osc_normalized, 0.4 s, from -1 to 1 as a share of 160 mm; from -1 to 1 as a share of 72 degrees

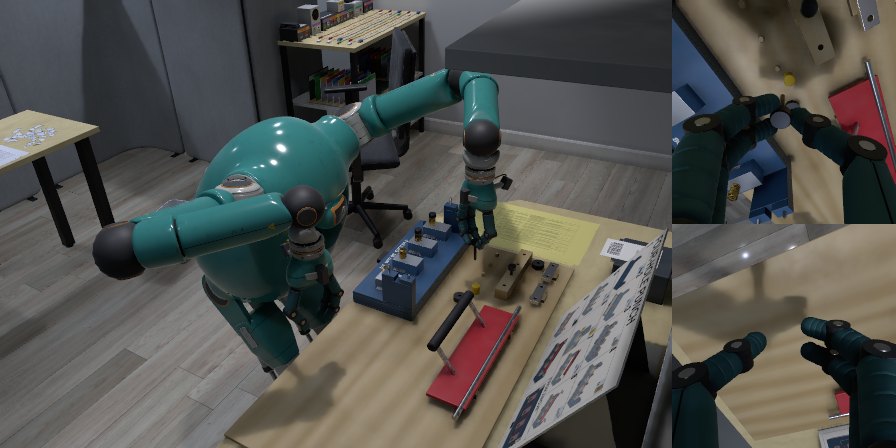R 349 -344 144, -1 0 -100, 30 95 -1, 28, tips 0 -23 145, 12 22 146, -12 21 146. L 513 29 144, 1 0 -100, 85 -53 1, 7, tips 0 13 145, 12 -12 147, -12 -12 146. Base. Camera 886 -1003 852, -50 70 -52, 84 54 -7

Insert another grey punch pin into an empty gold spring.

[0.000, 0.000, 0.000, 0.000, 0.000, 0.000, 0.55, 0.000, 0.000, 0.000, 0.000, 0.000, 0.000, 0.000, 0.000, 0.000, -0.551, -0.121, 0.031, 0.000, 0.000, 0.000, 1.00, 0.000, 0.000, 0.000, 0.000, 0.000, 0.000, 0.000, 0.000, 0.000, 0.000, 0.000, 0.000]
